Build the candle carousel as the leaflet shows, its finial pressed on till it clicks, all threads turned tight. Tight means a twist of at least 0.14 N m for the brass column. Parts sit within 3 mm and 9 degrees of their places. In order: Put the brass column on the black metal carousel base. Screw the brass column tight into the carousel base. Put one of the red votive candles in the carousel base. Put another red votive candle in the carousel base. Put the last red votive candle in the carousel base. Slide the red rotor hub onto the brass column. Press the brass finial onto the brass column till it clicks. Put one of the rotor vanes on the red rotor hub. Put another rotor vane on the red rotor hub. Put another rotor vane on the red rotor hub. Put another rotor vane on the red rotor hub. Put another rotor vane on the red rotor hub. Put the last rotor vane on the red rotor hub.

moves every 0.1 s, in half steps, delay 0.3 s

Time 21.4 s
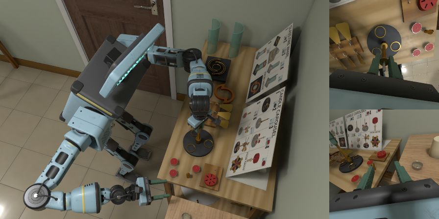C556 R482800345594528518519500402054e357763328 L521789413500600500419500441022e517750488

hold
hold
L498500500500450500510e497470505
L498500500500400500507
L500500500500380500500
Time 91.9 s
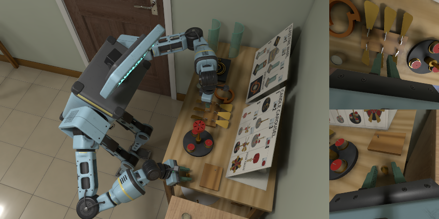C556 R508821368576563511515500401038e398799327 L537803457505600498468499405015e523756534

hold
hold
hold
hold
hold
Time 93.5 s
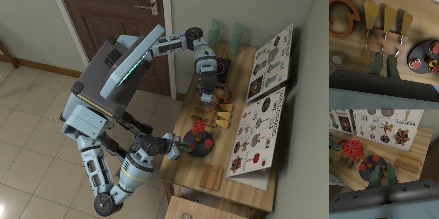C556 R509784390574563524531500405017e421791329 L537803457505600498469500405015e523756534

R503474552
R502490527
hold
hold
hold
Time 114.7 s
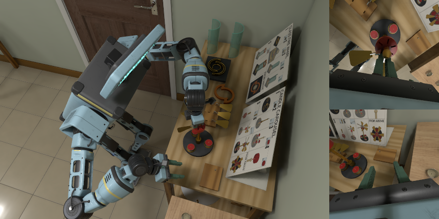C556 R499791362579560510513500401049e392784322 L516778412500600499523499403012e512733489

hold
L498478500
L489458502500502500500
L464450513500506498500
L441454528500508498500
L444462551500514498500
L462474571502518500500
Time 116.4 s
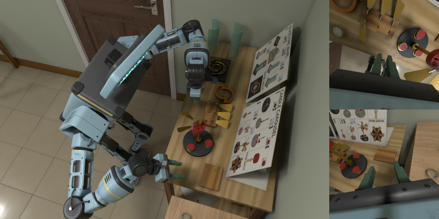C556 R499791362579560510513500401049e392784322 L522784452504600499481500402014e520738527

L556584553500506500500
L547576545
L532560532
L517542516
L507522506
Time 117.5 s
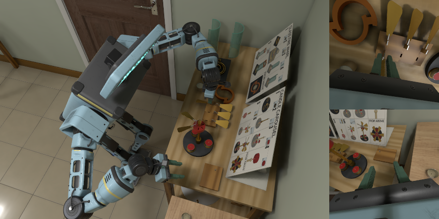C556 R499791362579560510513500401049e392784322 L542814471504600498469500405014e520757546

L498520500e500502502
L500512500
hold
hold
L500500500500500500486
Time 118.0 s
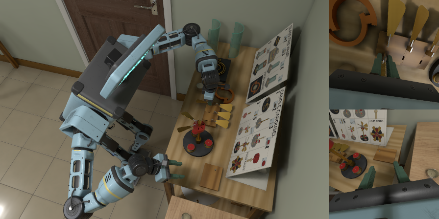C556 R499791362579560510513500401049e392784322 L542819471505600498469500405014e520759546

hold
hold
hold
hold
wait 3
L500498500
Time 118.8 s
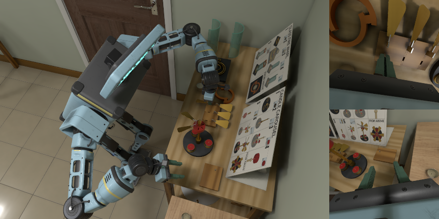C556 R499791362579560510513500401049e392784322 L542820471505600498469500405002e520759546

L500494498502500509500
L502488498505500515500
L502478498505500513500
L500470500
L500478500
hold
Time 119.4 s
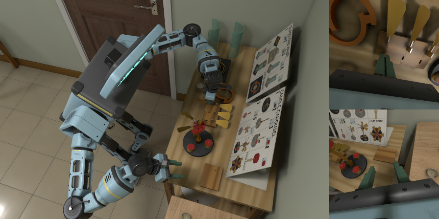C556 R499791362579560510513500401049e392784322 L543818471498600500469500405002e520759545

hold
L500500500
L498494498
L494474489500494500500
L488450473500486500500
L479426454500466498500
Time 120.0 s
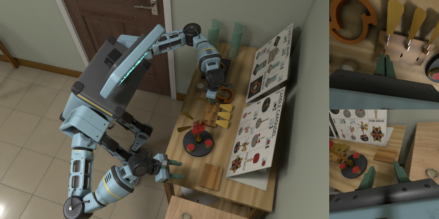C556 R499791362579560510513500401049e392784322 L543814471497600501469500405002e521757544

L472410441500448498500e504450452
L468404432500434498500e501438441
L467406427500428498500
L463412424500426500500
L460414420498426500500
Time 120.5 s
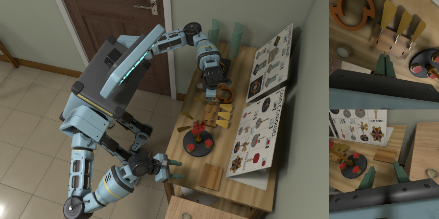C556 R499791362579560510513500401049e392784322 L538799462498600500492500400002e522750537

L459422415500426498500
L458428411500426498500e474440412
L454440404500424498500
L452452399500426498500
L452474399500436498500
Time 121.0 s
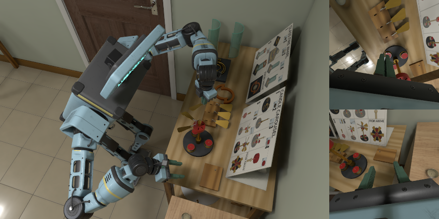C556 R499791362579560510513500401049e392784322 L528776442499600499556500417002e519734517

L455492406500448498500
L466508429498466500500
L479514454498484500500
L492512480
hold
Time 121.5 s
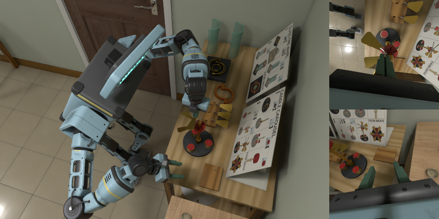C556 R499791362579560510513500401049e392784322 L516766416500600500594500465002e509725491

hold
hold
L519510496502500500500
L537522490502500498500
L535530489502500498500
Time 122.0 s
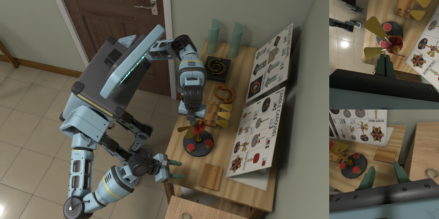C556 R499791362579560510513500401049e392784322 L513768409500600500596500471002e507726485

L520526494
L509516498
hold
hold
hold
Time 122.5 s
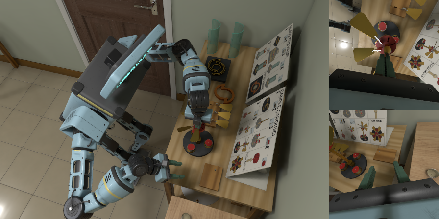C556 R499791362579560510513500401049e392784322 L519773408501600501596500471002e508729482

L500502500
L500506500
L500510500
L500510500
L500510500
L500510500
L500510500
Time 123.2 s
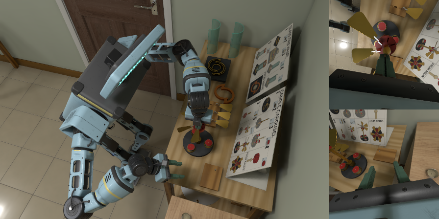C556 R499791362579560510513500401049e392784322 L519775407501600501596499471002e508730482

L500510500
L500508500
hold
hold
L500500500
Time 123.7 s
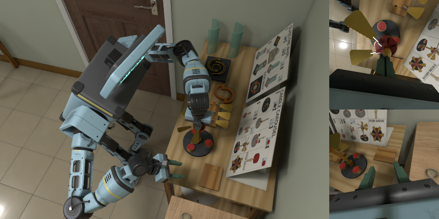C556 R499791362579560510513500401049e392784322 L519777407501600501596499471002e509731483

hold
L500500500500500500510
L500500500500500500509
hold
hold
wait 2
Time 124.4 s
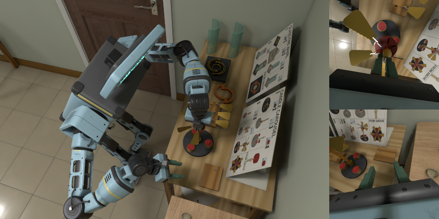C556 R499791362579560510513500401049e392784322 L519778407501600501596500471011e509732483

L500476498e489482494
L501448496500498500500
L508424493500486500500
L518422494502474500500
L533444507502464500500
L545480528502456500500
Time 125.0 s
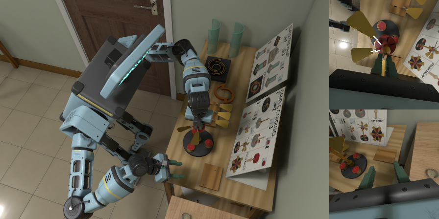C556 R499791362579560510513500401049e392784322 L520773407501600501596499472011e507728482

L558522552502442498500
L563556567502430498500
L558580572502424500500
L550590570502422500500
L543594567502422500500
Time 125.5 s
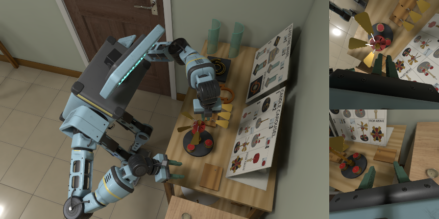C556 R499791362579560510513500401049e392784322 L529763412500600503600500509011e505726482

L537598563500422500503e531526564
L532602560500422500500e526528559
L522602558502426500500e521528552
L510598547502444500500
L498590536500464500500
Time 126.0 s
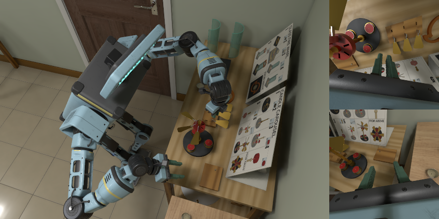C556 R499791362579560510513500401049e392784322 L542787430497600503569500572014e516733500

L491568521500482500500
L492544508
L494522501
hold
hold
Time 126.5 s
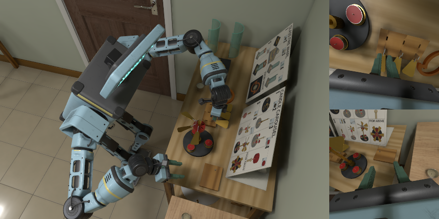C556 R499791362579560510513500401049e392784322 L544812442495600502531500595014e521742511

hold
hold
L498512500
L498524502500502502500
L498528502
L500520500
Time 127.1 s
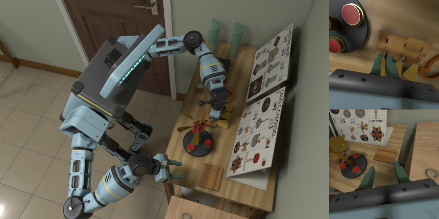C556 R499791362579560510513500401049e392784322 L544814442496600502531500595014e521742511

L498512500
hold
hold
L502498500500500500486
hold
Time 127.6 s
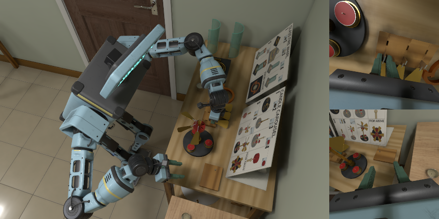C556 R499791362579560510513500401049e392784322 L543820442495600502532500595014e522745511

L500500500
hold
L500500500498500498500
L498496500496500491500
L498490502495500485500
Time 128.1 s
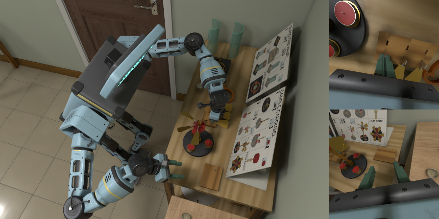C556 R499791362579560510513500401049e392784322 L543819442495600502532500595002e522745511

L498476502496500489500
L500468500
L500478500
L500492500
hold
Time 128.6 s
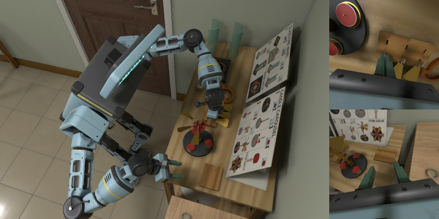C556 R499791362579560510513500401049e392784322 L543816442503600499532500595002e521742514

hold
L498468491500504500500
L494434482500510500500e488466487
L486402468502522500500
L479386454502534502500
L476380443502540502500
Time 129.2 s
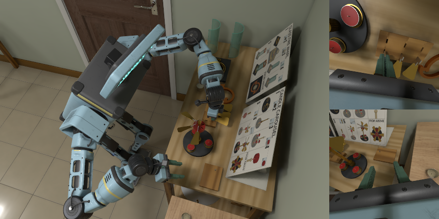C556 R499791362579560510513500401049e392784322 L543812441502600499533500594002e521740514

L474384439502540502500
L471392434502538500500
L472406432502534500500
L474436441502522500500
L481464455500510500500
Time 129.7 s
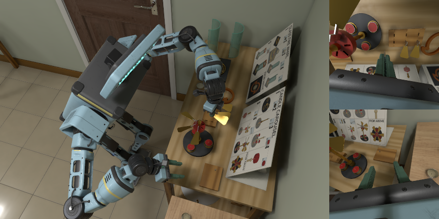C556 R499791362579560510513500401049e392784322 L538782429501600499559500581002e515729503

L491486476
hold
L500500500
hold
L497502497500502500500
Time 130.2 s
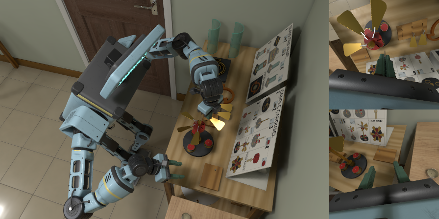C556 R499791362579560510513500401049e392784322 L532767416501600500573499569002e508725488

L482512480
L467524464500502502500
L467530464500504502500
L478530477e495504487
L490520490e497500497
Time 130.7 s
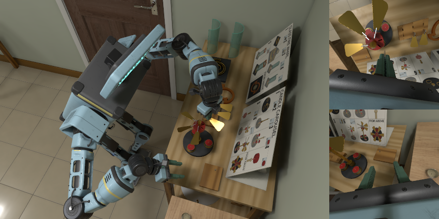C556 R499791362579560510513500401049e392784322 L530768414501600500573499568002e508725487

L497506497498500500500
hold
hold
L502500500
L502504500
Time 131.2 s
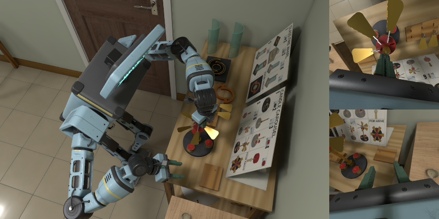C556 R499791362579560510513500401049e392784322 L525774409500600500574500567002e507727483

L502510500
L502512500
L500510500
L500510500
L500510500
L500510500
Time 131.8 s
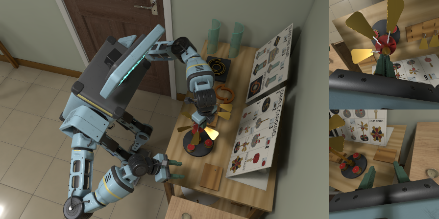C556 R499791362579560510513500401049e392784322 L525775409500600499574501567002e507727484

L500510500
hold
hold
L500504500500500500510
L500504500500500500509
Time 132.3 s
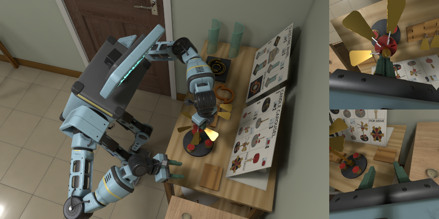C556 R499791362579560510513500401049e392784322 L525778409500600499574501567002e508728484

L500502500
hold
hold
hold
L500472498
L502444498
